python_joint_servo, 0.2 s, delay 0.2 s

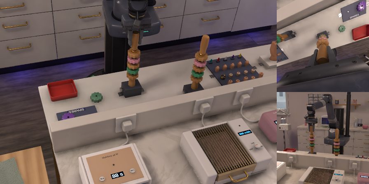R joints 8 35 65 0 80 167, 564 -70 287, 0 0 -100, 8 -100 0, 30. Torso joints 507. Camera 1756 -375 1138, -71 20 -68, 21 97 7
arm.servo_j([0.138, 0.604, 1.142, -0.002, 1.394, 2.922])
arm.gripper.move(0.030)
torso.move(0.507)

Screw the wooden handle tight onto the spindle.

arm.servo_j([0.133, 0.605, 1.141, -0.011, 1.395, 2.928])
arm.gripper.move(0.041)
